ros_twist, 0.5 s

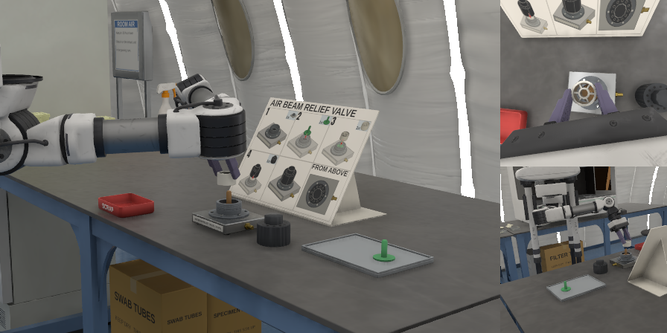R 728 322 130, 42 28 -87, 55 -83 -1, 42. Base. Camera 231 -1321 464, 31 93 -18, 95 -32 0

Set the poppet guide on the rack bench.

twist: {linear: {x: -0.084, y: 0.188, z: -0.074}, angular: {x: -0.01, y: 0.01, z: 0.32}}
gripper: {position: 0.031}
cmd_vel: {linear: {x: 0.000, y: 0.000}, angular: {z: 0.000}}
